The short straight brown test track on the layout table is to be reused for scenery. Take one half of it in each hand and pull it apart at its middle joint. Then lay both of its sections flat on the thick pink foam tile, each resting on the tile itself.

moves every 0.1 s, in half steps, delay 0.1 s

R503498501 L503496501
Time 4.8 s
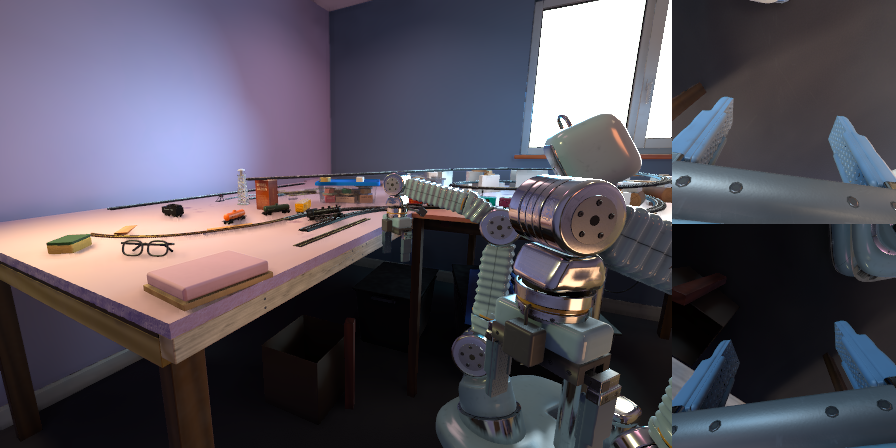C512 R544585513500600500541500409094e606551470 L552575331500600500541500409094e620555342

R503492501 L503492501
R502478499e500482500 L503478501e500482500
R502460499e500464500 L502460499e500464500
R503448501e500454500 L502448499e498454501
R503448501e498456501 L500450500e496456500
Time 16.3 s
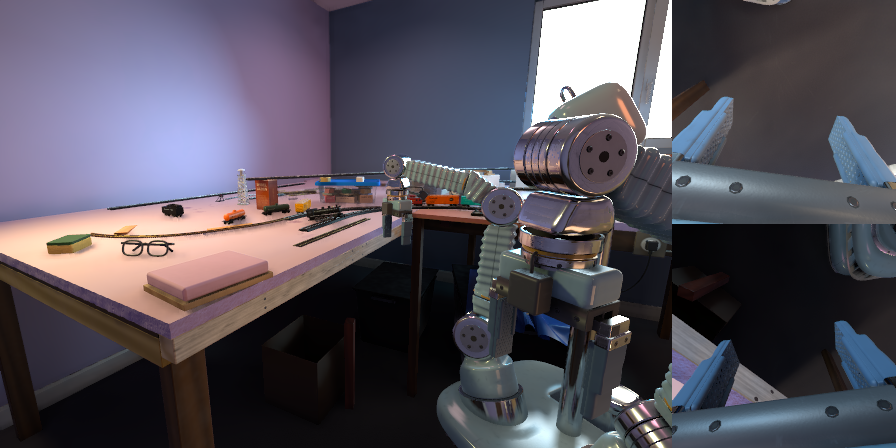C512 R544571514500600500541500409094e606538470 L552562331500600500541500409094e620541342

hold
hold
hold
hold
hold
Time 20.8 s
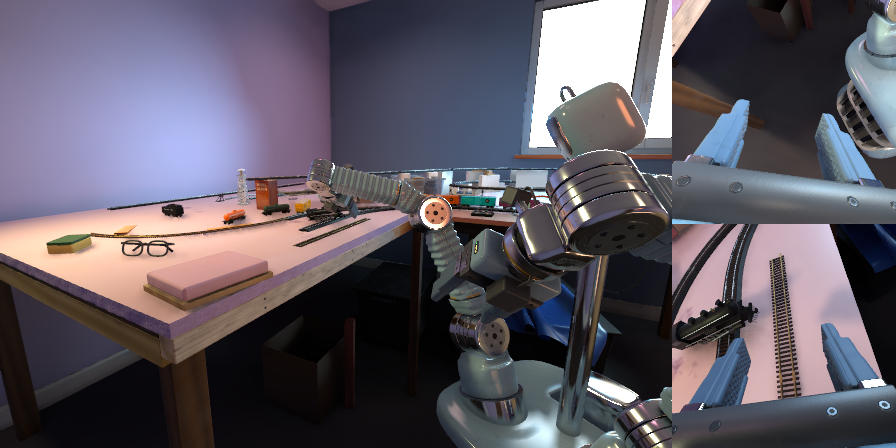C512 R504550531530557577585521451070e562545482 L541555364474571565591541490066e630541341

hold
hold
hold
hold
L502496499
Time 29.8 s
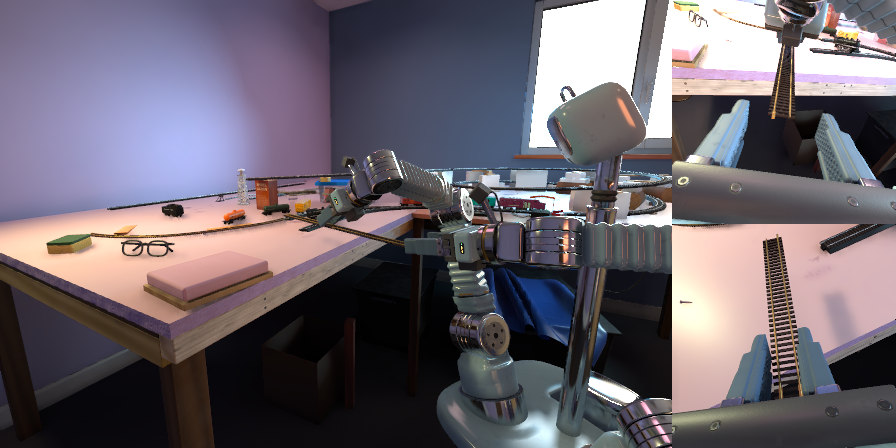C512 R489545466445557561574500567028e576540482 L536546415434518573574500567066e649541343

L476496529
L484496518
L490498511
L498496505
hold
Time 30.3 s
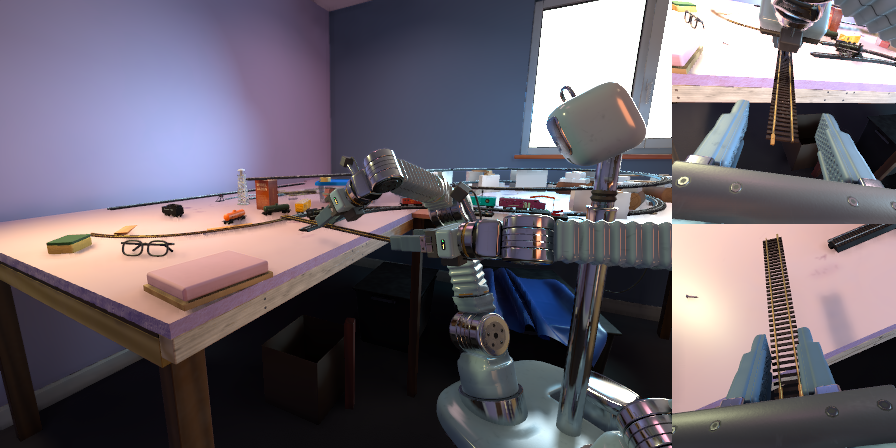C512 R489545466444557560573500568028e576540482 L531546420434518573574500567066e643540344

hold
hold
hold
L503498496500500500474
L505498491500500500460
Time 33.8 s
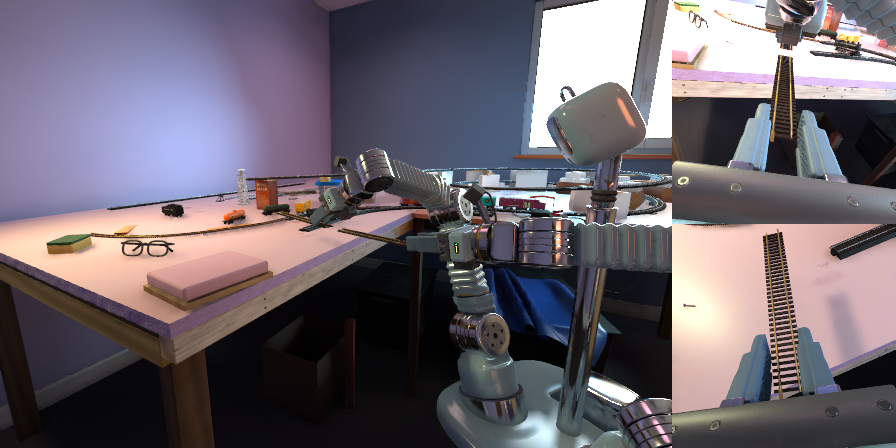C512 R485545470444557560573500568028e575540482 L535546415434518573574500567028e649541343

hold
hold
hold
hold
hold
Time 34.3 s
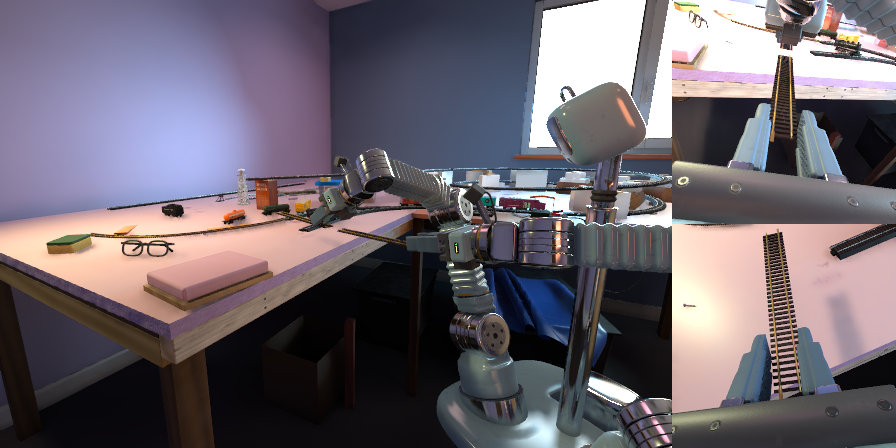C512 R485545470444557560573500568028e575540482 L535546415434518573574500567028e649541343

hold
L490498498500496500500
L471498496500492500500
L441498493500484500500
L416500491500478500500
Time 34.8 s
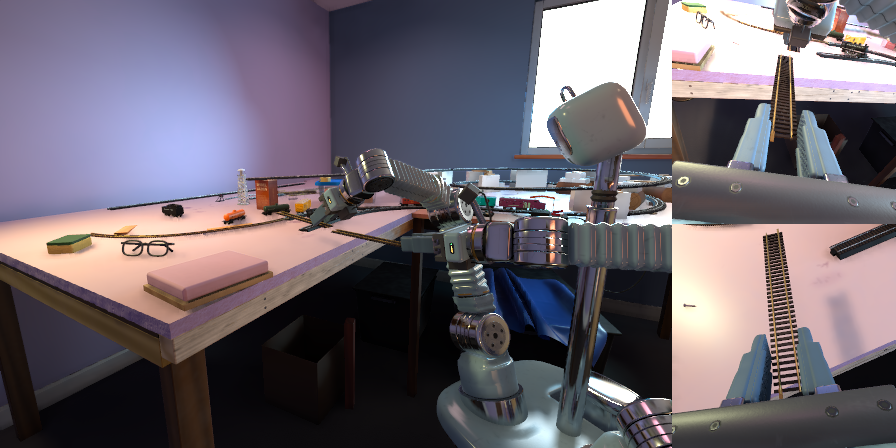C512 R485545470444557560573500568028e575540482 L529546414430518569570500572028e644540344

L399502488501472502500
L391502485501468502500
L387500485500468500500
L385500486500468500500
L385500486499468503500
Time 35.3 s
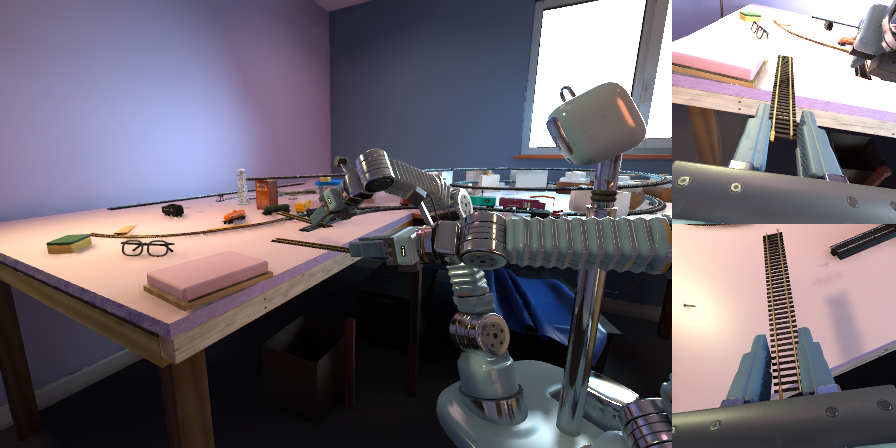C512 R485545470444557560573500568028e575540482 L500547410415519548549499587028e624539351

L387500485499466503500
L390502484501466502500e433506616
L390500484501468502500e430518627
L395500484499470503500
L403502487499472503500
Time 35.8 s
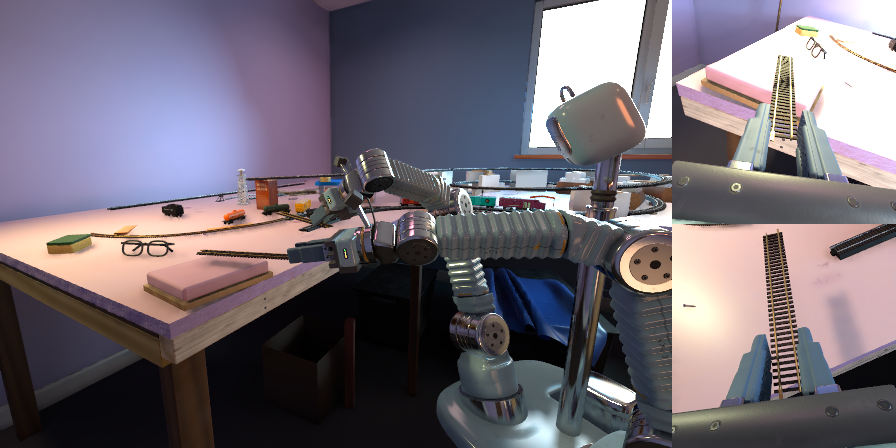C512 R485545470444558560573500568028e575540482 L470549407405519523523500597028e605542379

L421510491499478503500e429550589
L440514495499486503500e441544557
L461514497e460530528
L480510496501498502500e477516507
L495502498
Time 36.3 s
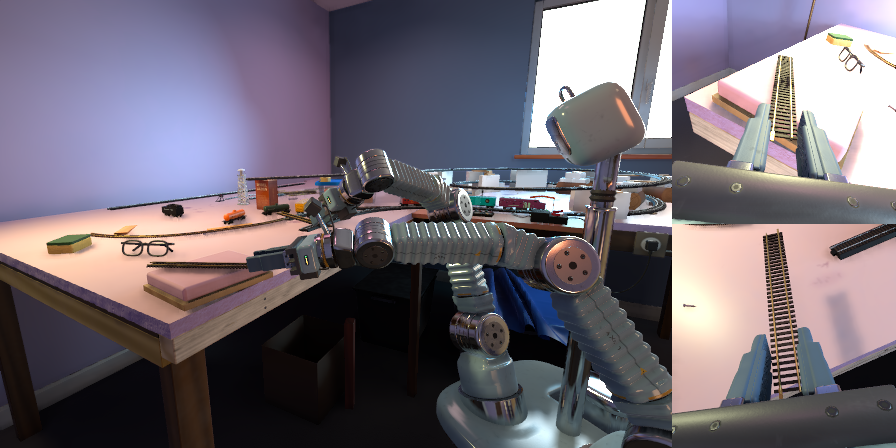C512 R485545470444558560573500568028e575540482 L456553405402518512512501599028e593551392

hold
L502496499
hold
hold
L502498499
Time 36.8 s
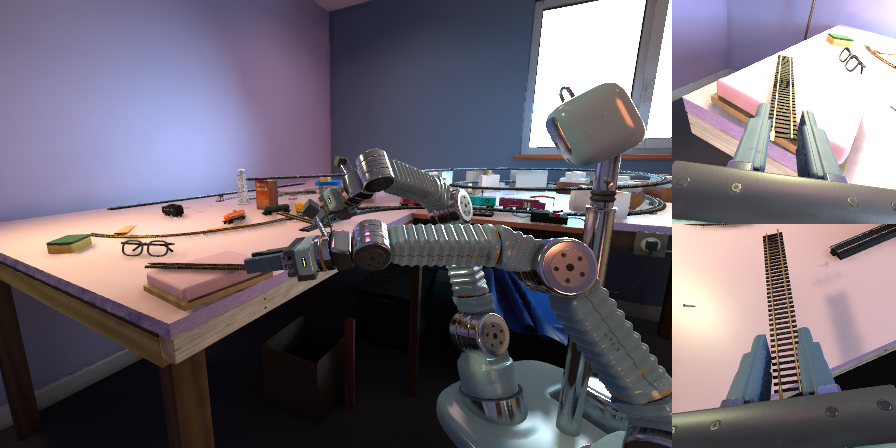C512 R485545470444558560573500568028e575541482 L455553406402518512512500599028e592551392

L502502499
L504506498
L504508498
L504508498
L502510499
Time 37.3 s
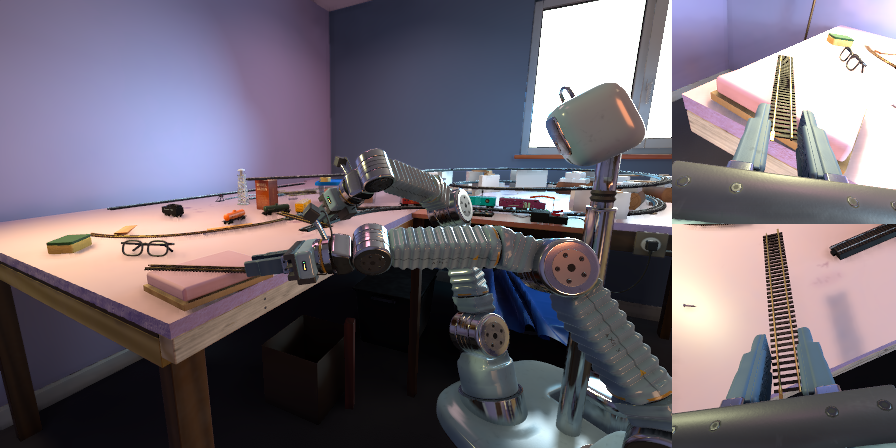C512 R485545470444558560573500568028e575541482 L455555406402516512512500599028e592551391

L502496499499500498500
hold
hold
hold
hold
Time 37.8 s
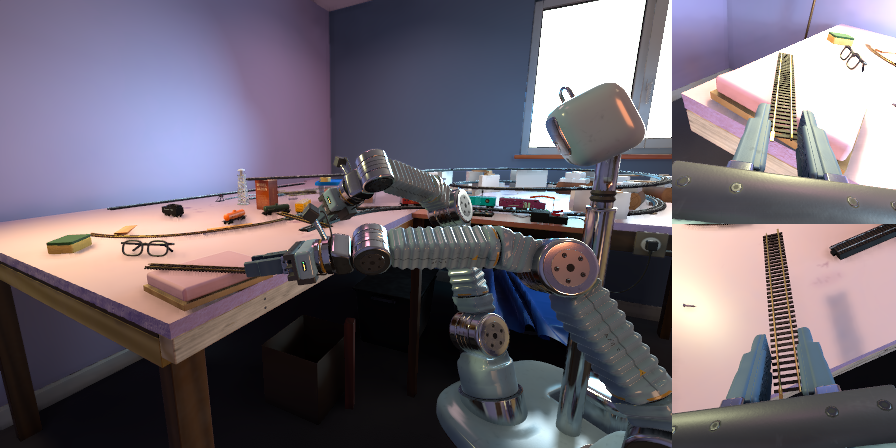C512 R485545470444558560573500568028e575541482 L455555406402517512512501599028e592551392

hold
L504496498500500500518
hold
hold
L502496499
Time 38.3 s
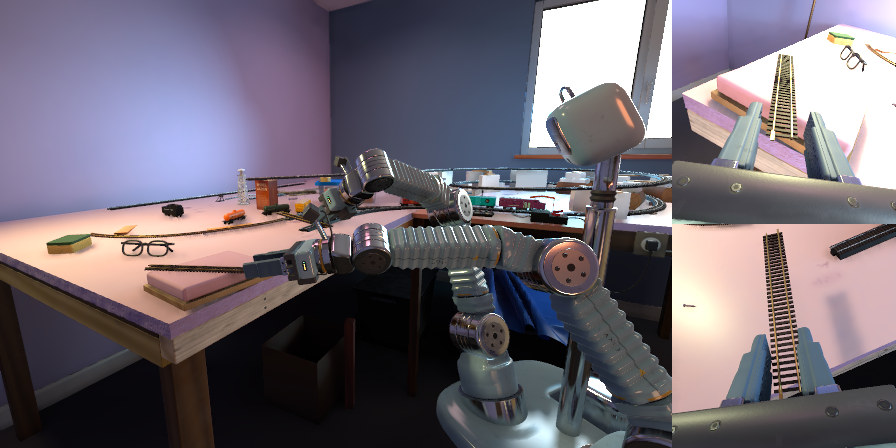C512 R485545470444558560573500568028e575541482 L455555405402518512512501599046e592551392

hold
hold
hold
hold
R497496488500496500500 L513492498
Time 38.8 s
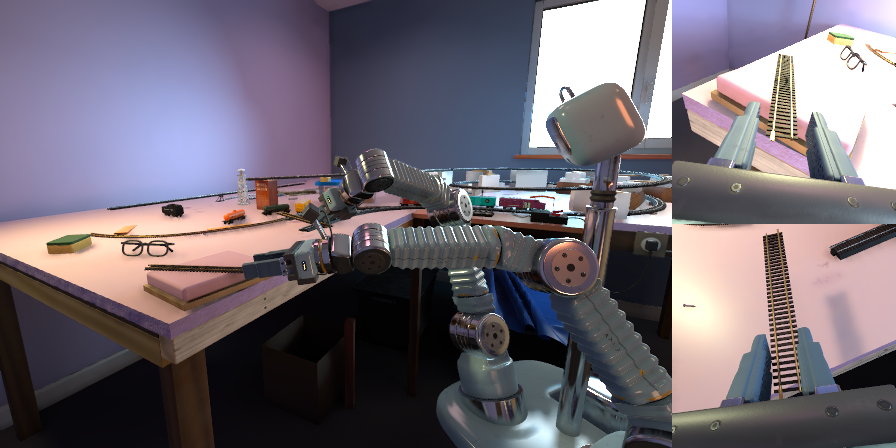C512 R485545470444558560573500568028e575541482 L455555405402517512512501599046e592551392

R491498476500490500500 L522486496
R480500454500482500500 L538478491
R472500436499472498500 L547474482
R462500421499466498500 L545470459
R459502413499462498500 L534474437
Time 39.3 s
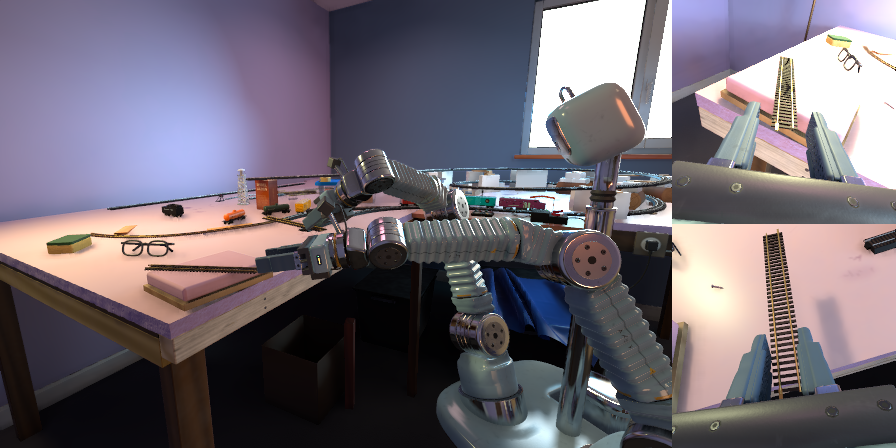C512 R479546457435559548560500580028e571541479 L464550401402517512512501599046e601545388

R457504410499462498500 L518480412
R460502411497462499500 L506484395
R460502411497462499500 L499484385
R460502411499462498500 L499484385
R461504414499464498500 L498486393
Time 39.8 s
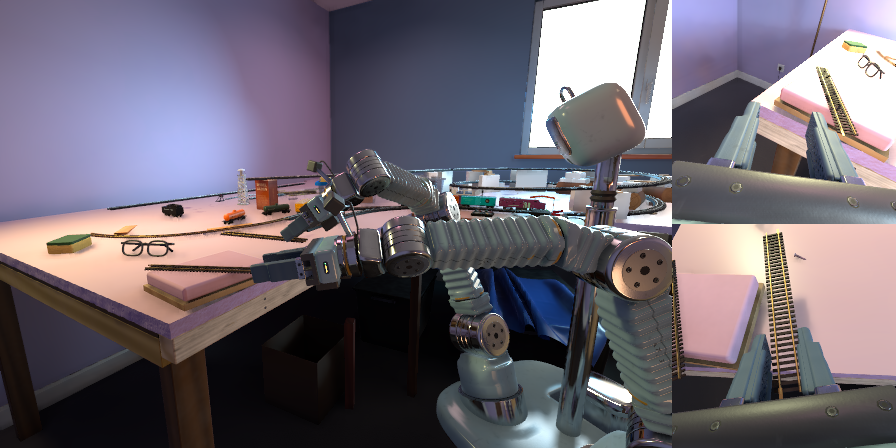C512 R467548434424561524530500595028e563542473 L465546375402517512512501599046e603542368

R461508423497468499500 L498488403
R464512439498476501500 L500488429
R469516457500486500500 L501492455
R478514477500494500500 L502494481
R486508489
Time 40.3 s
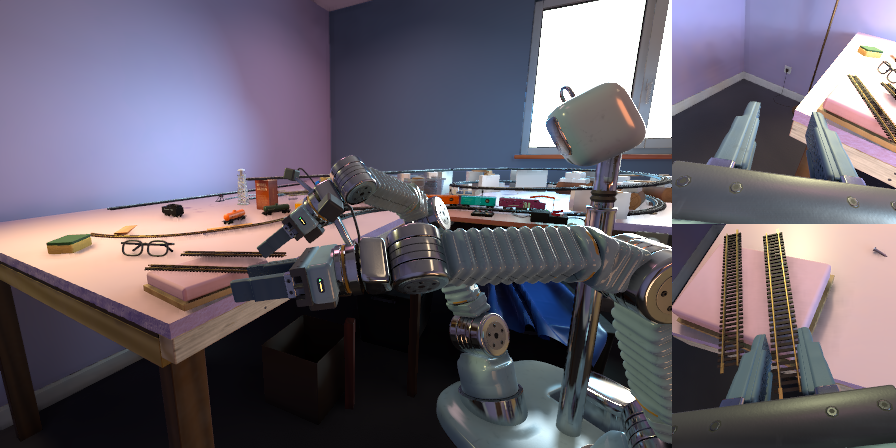C512 R458552420422562510512500599028e555545468 L465545359402518512512501599046e602543359

hold
hold
R503498501 L502498499
hold
hold
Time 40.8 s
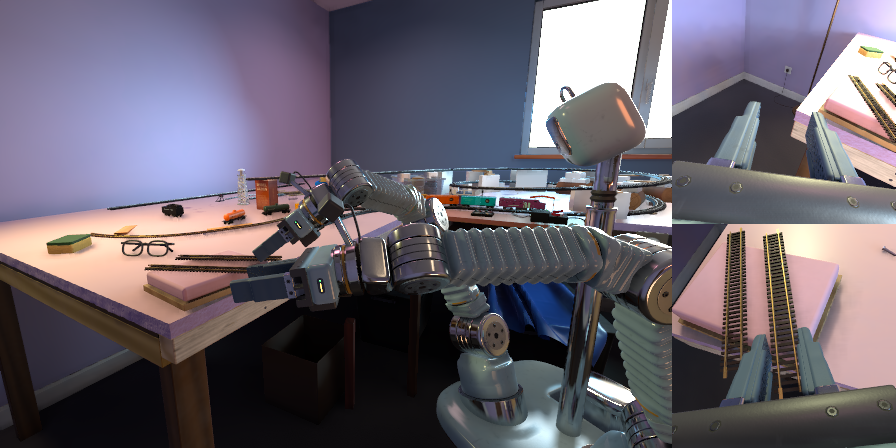C512 R457553420422562509512500599028e555545468 L465545359402517512512501599046e602543359

hold
R502502499
R502506499
R503508501
R503508501
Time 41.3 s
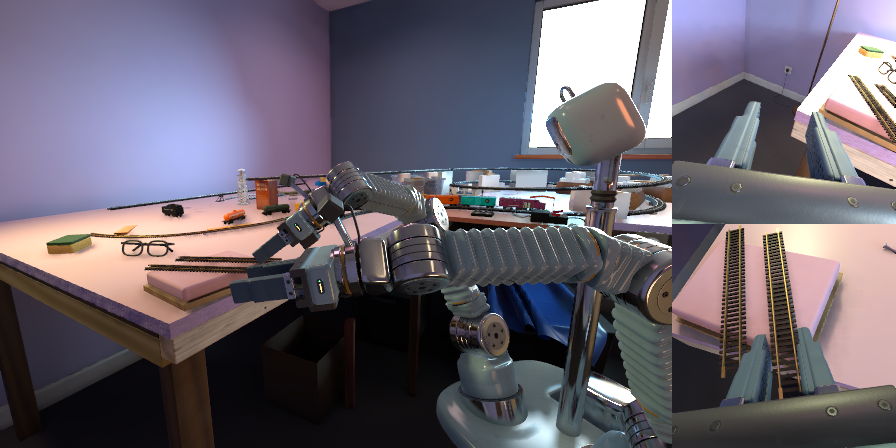C512 R457554420421561509512500599028e555545469 L465545359402517512512501599046e601543359

R503510501
R502496499
R500492500
hold
hold
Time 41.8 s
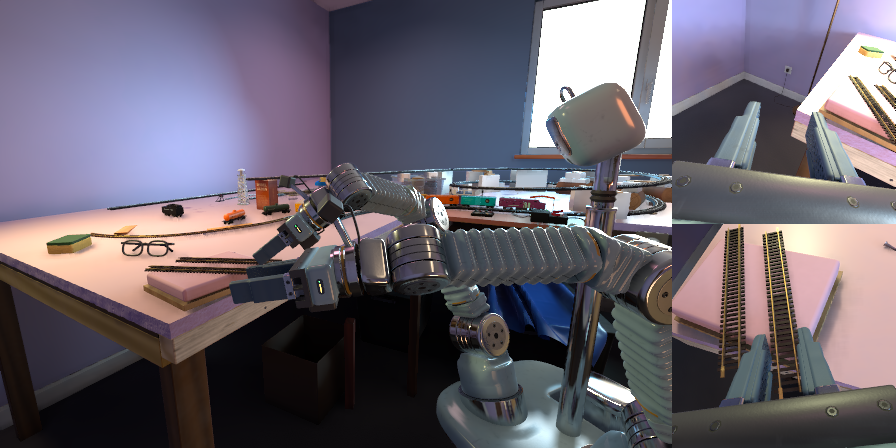C512 R457554420422562509512500599028e555545468 L465545359402517512512501599046e601543359

hold
hold
hold
R502498499500500500518
hold
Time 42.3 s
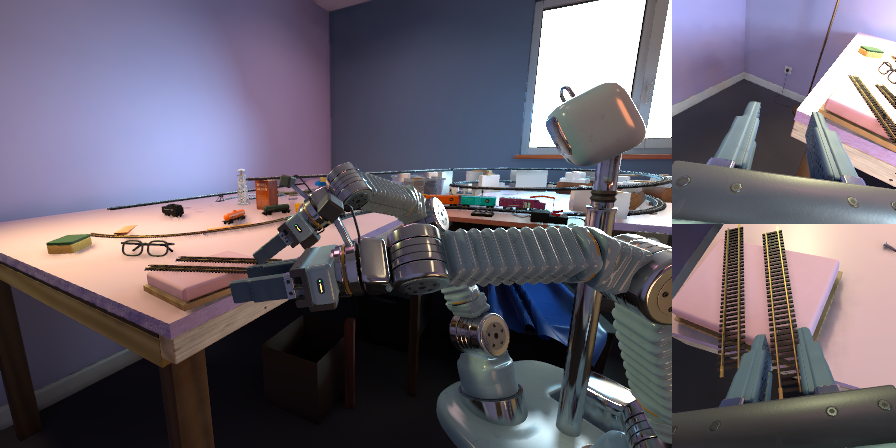C512 R457554420422562509512500599035e555545468 L465545359402517512512501599046e601543359

hold
hold
hold
hold
R509492500
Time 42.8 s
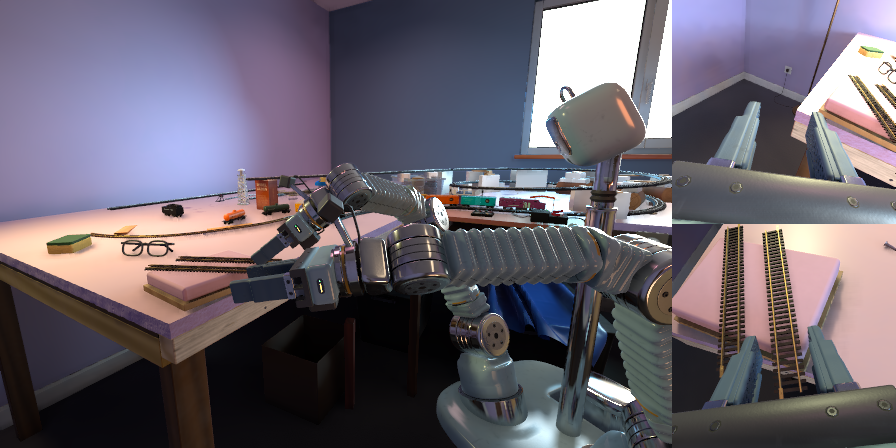C512 R457554420422562509512500599046e555545468 L465545359402517512512501599046e601543359

R519486498
R533478495
R546470494
R559462494
R567458492
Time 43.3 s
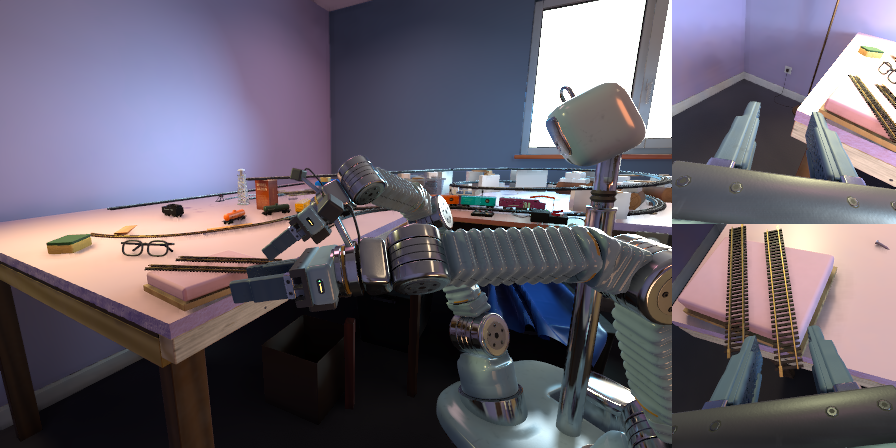C512 R466549419422561509512500599046e560543470 L465545359402517512512501599046e601543359

R563462492
R553466495
R538476495
R525484497
R513492498
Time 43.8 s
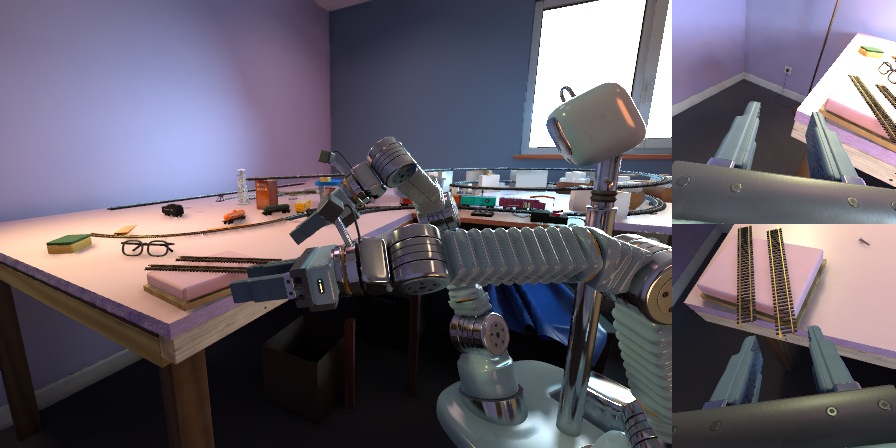C512 R478542417422562509512500599046e564542471 L465545359402517512512501599046e601543359

R504494500
hold
hold
hold
hold
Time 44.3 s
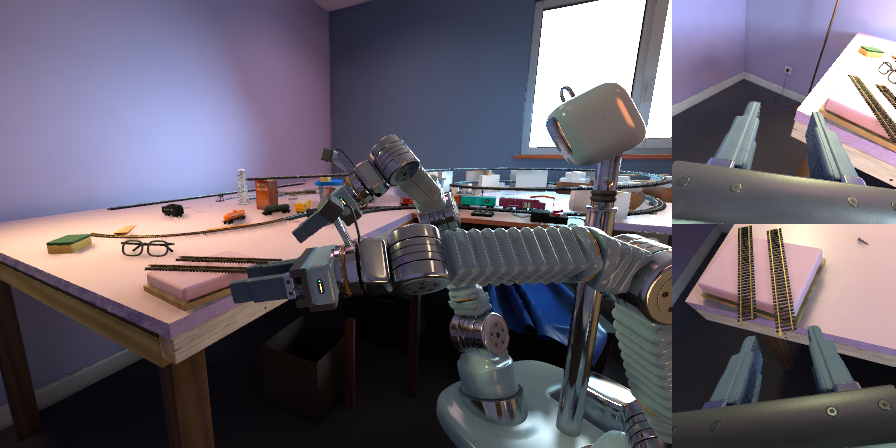C512 R478542417422562509512500599046e564542471 L465545359402517512512501599046e601543359

hold
hold
hold
hold
hold
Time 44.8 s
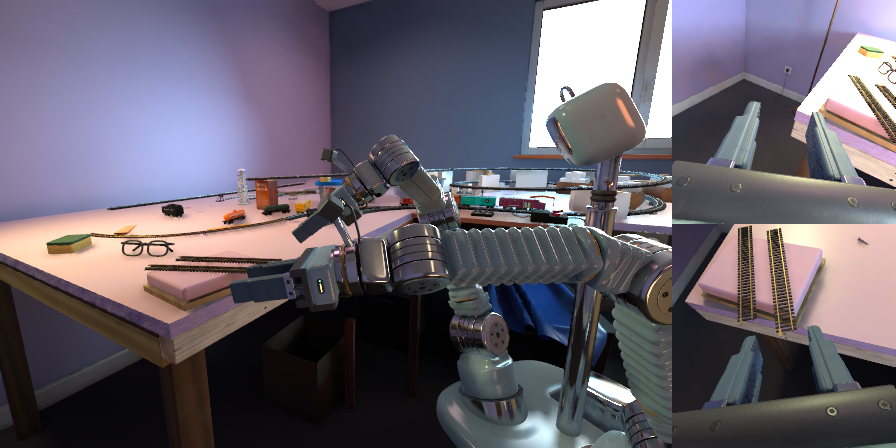C512 R478542417422562509512500599046e564542471 L465545359402517512512501599046e601543359

hold
hold
hold
hold
hold
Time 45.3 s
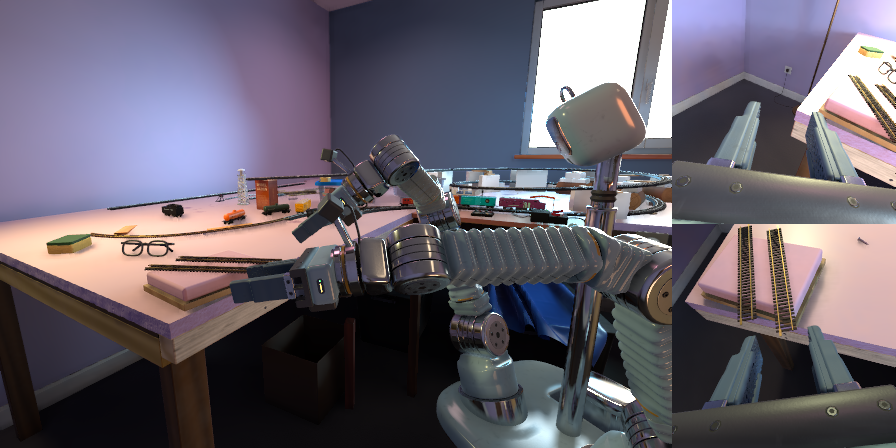C512 R478542417422562509512500599046e564542471 L465545359402517512512501599046e601543359

hold
hold
hold
hold
hold
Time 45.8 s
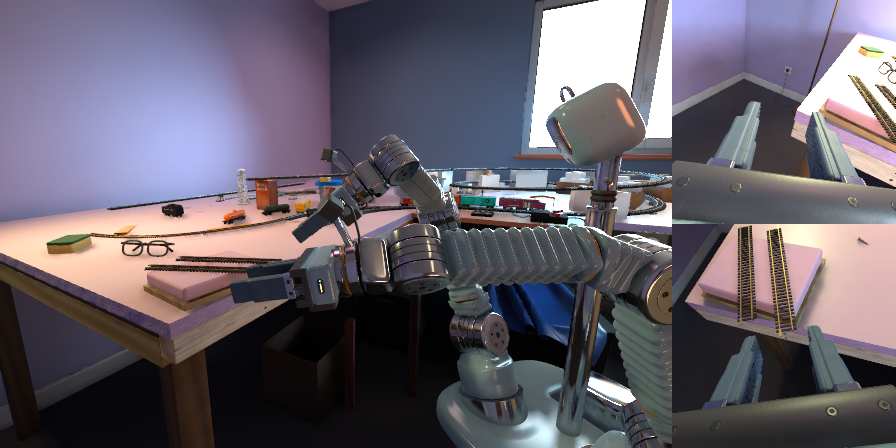C512 R478542417422562509512500599046e564542471 L465545359402517512512501599046e601543359

hold
hold
hold
hold
hold
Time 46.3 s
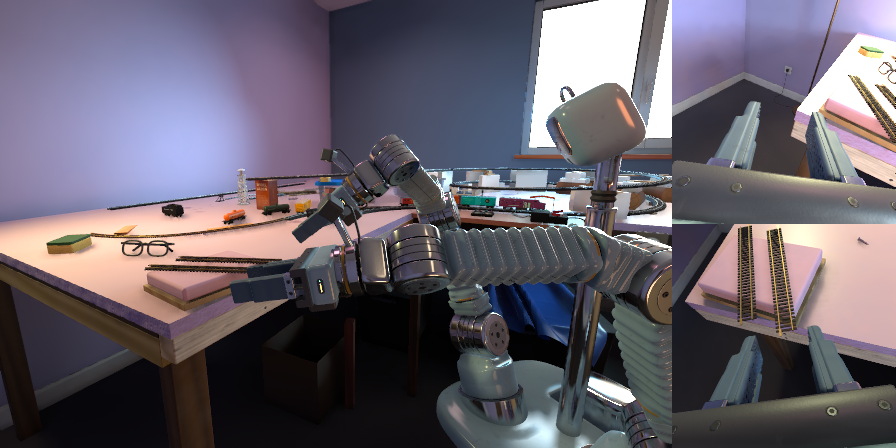C512 R478542417422562509512500599046e564542471 L465545359402517512512501599046e601543359

hold
hold
hold
hold
hold
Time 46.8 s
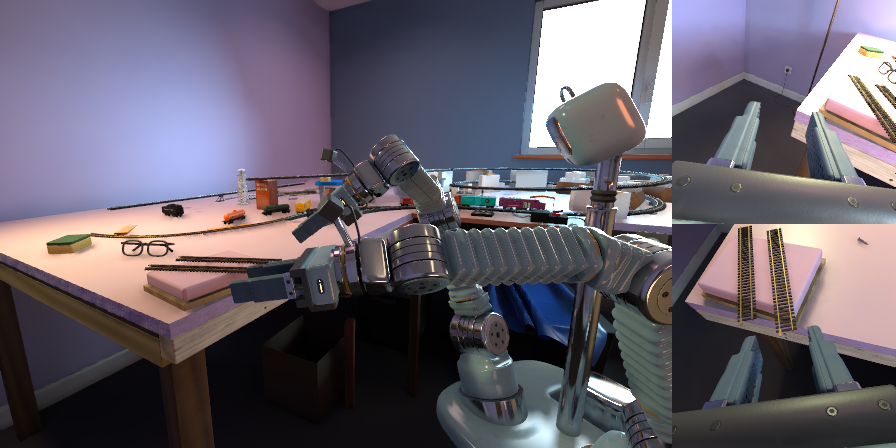C512 R478542417422562509512500599046e564542471 L465545359402517512512501599046e601543359

hold
hold
hold
hold
hold
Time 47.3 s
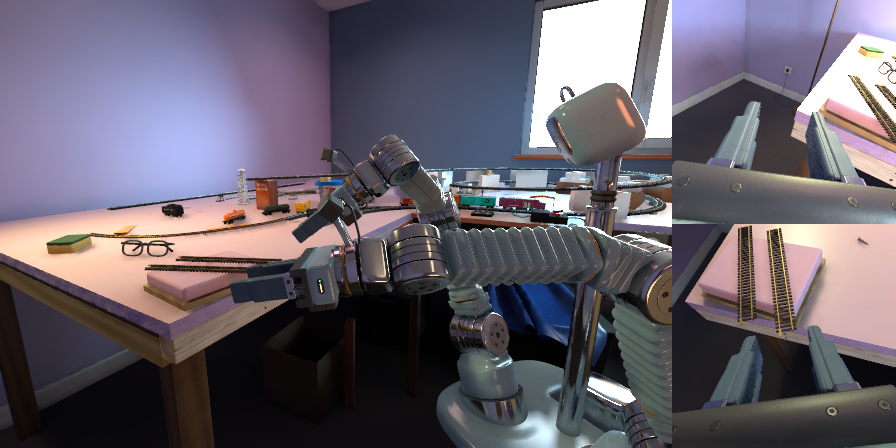C512 R478542417422562509512500599046e564542471 L465545359402517512512501599046e601543359

hold
hold
hold
hold
hold
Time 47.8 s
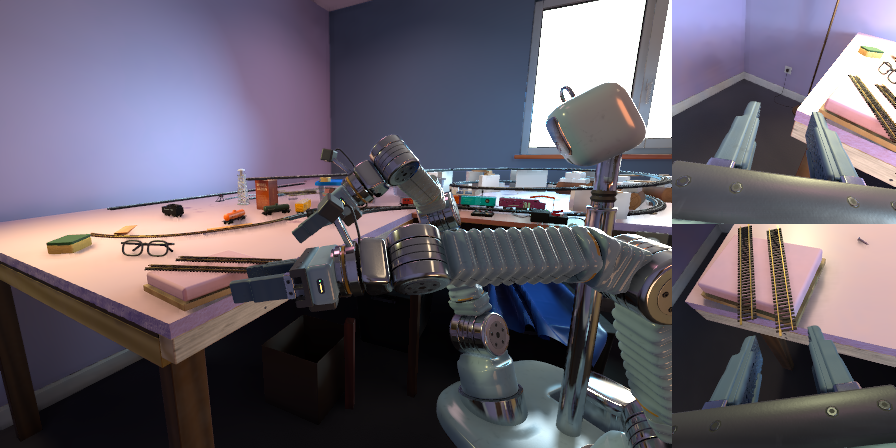C512 R478542417422562509512500599046e564542471 L465545359402517512512501599046e601543359

done
